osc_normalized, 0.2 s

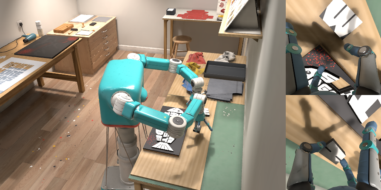R 485 -132 80, 1 1 -100, 34 94 1, 49, tips 0 -31 124, 87 0 116, 0 31 123, -88 0 115. L 490 76 75, 0 1 -100, 99 -12 0, 66, tips 0 40 124, 96 0 109, 0 -40 123, -95 0 110. Base. Camera 271 -1515 1212, -8 84 -54, 100 6 -4

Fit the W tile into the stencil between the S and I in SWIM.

[-0.231, 0.180, 0.003, 0.026, -0.013, -0.439, 0.46, 0.000, 0.000, 0.000, 0.000, 0.000, 0.000, 0.000, 0.000, 0.000, 0.000, 0.000, 0.000, 0.285, 0.141, -0.032, 0.001, 0.002, 0.060, -0.05, 0.000, 0.000, 0.000, 0.000, 0.000, 0.000, 0.000, 0.000, 0.000, 0.009, 0.000, 0.005, 0.000, 0.000, 0.000]
